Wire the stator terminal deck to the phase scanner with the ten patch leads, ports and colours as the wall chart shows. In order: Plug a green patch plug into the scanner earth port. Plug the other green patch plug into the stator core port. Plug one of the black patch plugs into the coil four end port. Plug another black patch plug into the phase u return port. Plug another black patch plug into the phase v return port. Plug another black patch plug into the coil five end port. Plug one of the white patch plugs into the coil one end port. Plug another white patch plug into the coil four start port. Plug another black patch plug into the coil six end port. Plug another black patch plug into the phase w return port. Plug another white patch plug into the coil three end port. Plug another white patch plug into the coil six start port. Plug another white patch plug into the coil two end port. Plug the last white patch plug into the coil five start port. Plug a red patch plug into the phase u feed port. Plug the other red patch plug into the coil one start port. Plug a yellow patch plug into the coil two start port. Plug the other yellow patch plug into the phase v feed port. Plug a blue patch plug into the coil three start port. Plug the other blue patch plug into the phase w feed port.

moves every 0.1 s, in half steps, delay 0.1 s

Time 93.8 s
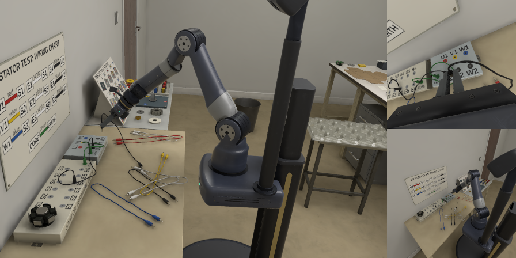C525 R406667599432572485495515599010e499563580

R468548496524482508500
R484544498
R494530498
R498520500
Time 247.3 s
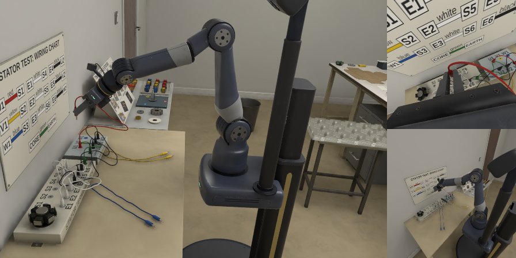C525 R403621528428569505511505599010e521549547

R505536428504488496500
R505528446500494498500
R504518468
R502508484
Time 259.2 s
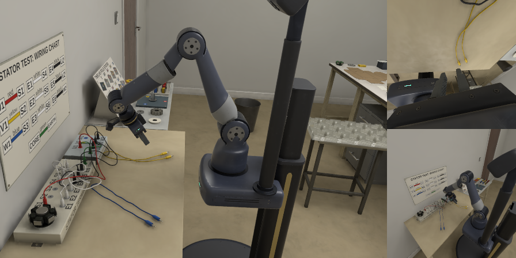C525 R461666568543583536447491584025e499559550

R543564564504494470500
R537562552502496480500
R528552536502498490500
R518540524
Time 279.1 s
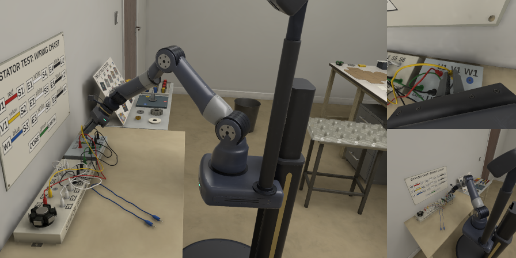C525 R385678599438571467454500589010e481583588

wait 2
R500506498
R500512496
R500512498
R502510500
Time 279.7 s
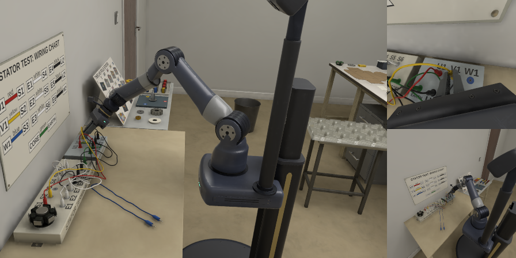C525 R385680599438571467454500589010e480584588

R502510500
R502510500
hold
hold
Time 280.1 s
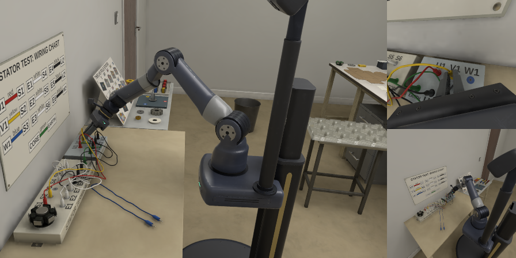C525 R385682599437571467453500589010e479585589

hold
R502514498
R502522498
R502524500
R502526500
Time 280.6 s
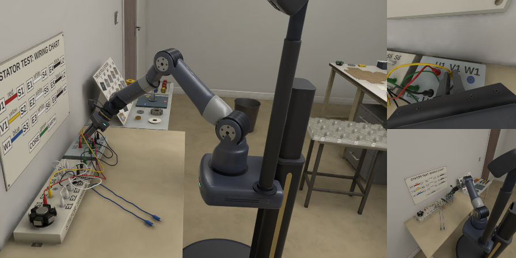C525 R385683599437570467453500589010e478586589

R502526500
R502518498502502498500
hold
hold
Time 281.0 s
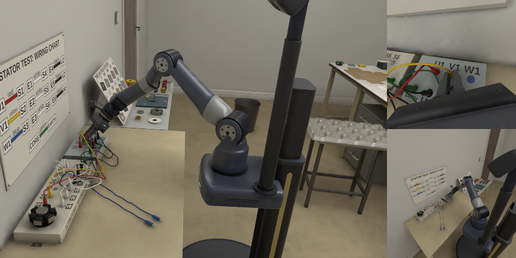C525 R385684599436570467454500589010e478587590

R502508500
R502498500
R502496500
hold
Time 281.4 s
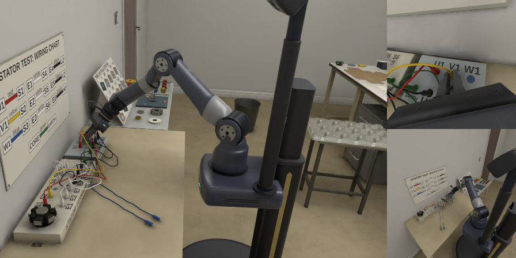C525 R385684599437570467454500589010e478586589

hold
R502496500500500500516
hold
hold
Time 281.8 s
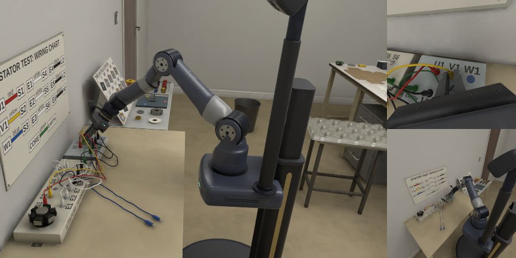C525 R385684599438571467454500589013e478586589

hold
R506494502
R516482506
R530464512
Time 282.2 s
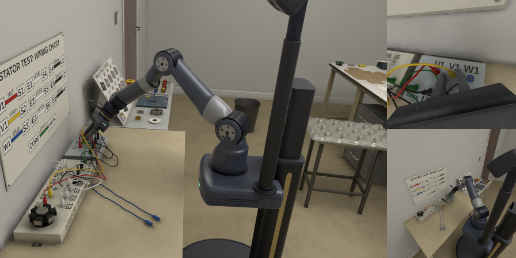C525 R386683599438571467454500589026e479586589

R544446520
R548428521
R546414513498502496500
R546422485494504490500
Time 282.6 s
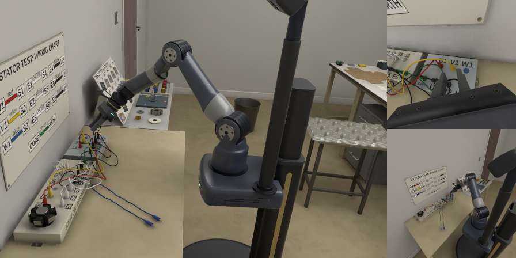C525 R395670603438571468454500589026e487577589

R553446445492506482500
R553474415488508472500
R553488403486512464500
R555496401484514460500
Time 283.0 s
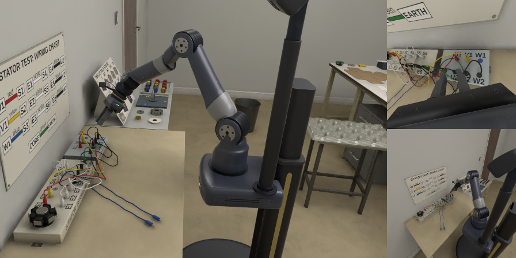C525 R406660590448578466461514591026e496565581

R555498399484516458500
R555500401486518456500
R555500401489518454500
R555498401491518454500
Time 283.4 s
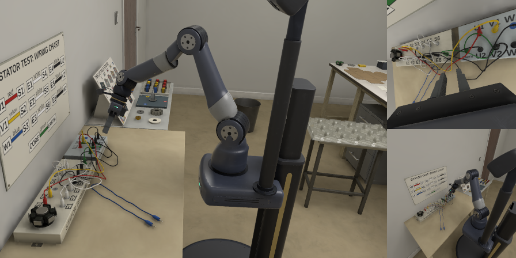C525 R418660568470588462481533592026e500559570

R555498401491518454500
R555496401493520454500
R555494403494520456500
R555496403494518456500
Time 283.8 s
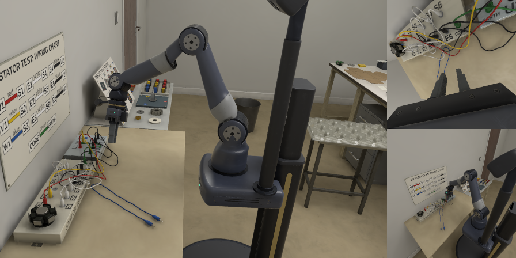C525 R430659546495592460508540591026e501557561

R555498403497518454500
R553504403499520454500
R555510403501520454500
R555520403503518454500
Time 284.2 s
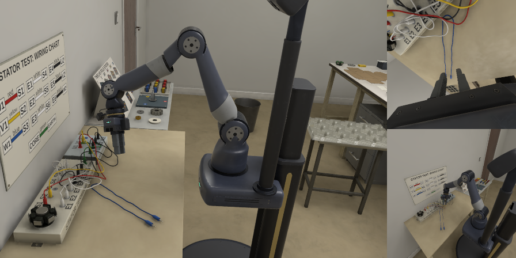C525 R442660525520588458535534587026e499558554

R551528407503518454500
R551540411505518454500
R547548417506516458500
R543556424504512466500
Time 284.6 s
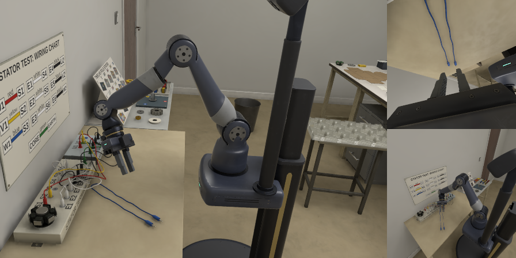C525 R452666507541580457553517583026e491564544

R537564432504508474500
R531562444502506482500
R524552458500504492500
R516538474500502496500
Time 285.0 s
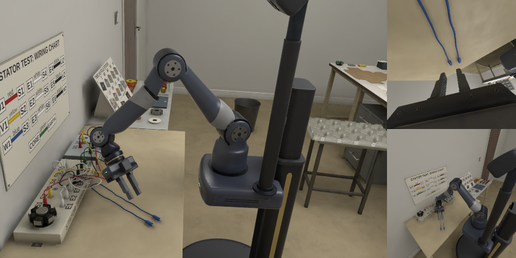C525 R461681490555571457561501579026e482574534

R510526484
R506516492
R504506496
hold
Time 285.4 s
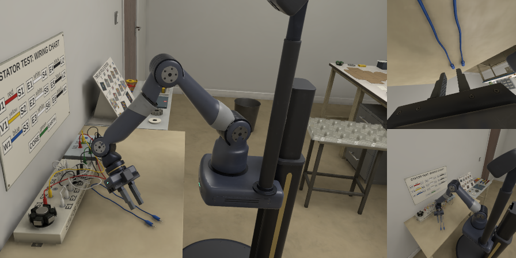C525 R463686487556571457561500579026e480578531

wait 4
R502498504
hold
hold
hold
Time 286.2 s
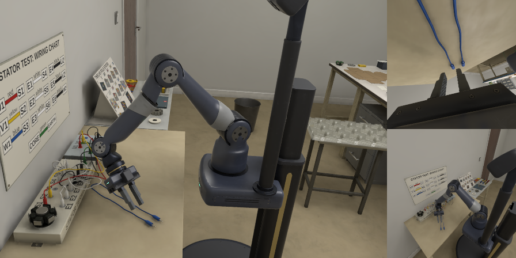C525 R463686487556571457561500579026e480578530

R510504496
R520510488
R530516480
R538522476500498500500
R538528476
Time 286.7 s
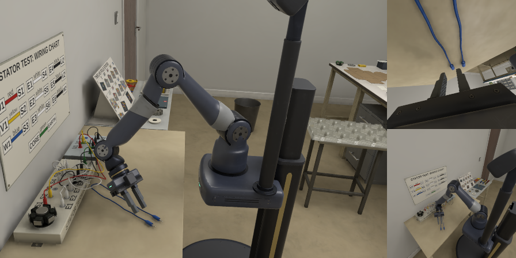C525 R467688484556571457561500579026e480579528

R534532478500498500500
R522530488
R510522496
R504510500
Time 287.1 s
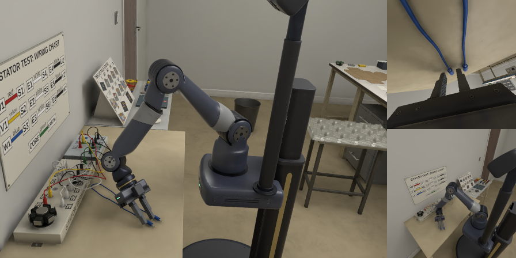C525 R474695479557571458560500580026e480581523

R502506502500500502474
hold
hold
hold
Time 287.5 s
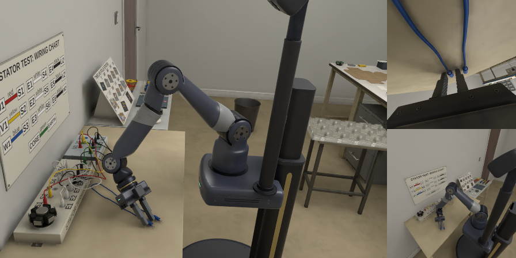C525 R474696479557571457560500580021e479582523

hold
hold
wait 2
R498490498
R498470498
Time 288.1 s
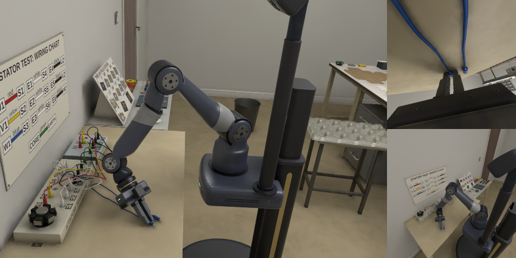C525 R474696479556571457560500580010e479582523

R502442498500500502500
R508422496500500504500
R518410490502498508500
R528406484504498514500
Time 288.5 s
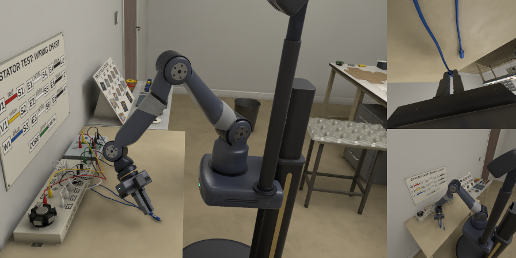C525 R474685478555572457560501580010e486574525

R536408480506496522500
R542412476508494528500
R544414474508494532500
R542414476510494534500
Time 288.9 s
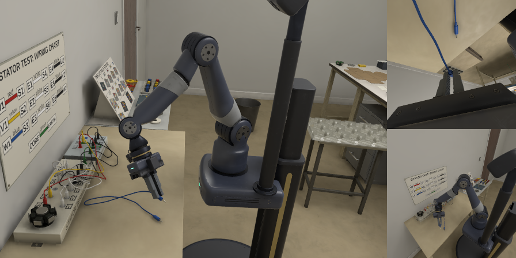C525 R481665474544582462557507582010e506558529

R524412484510492536500
R498416494510492536500
R454444515512492536500
R414480537514492536500
